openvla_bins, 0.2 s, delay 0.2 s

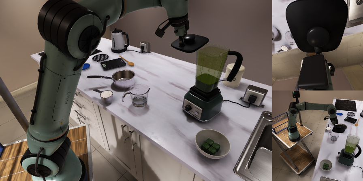R 187 -183 679, 29 69 67, 69 32 -64, 0. Camera 711, -7 -81 -58

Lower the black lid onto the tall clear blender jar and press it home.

155 125 143 128 128 128 0
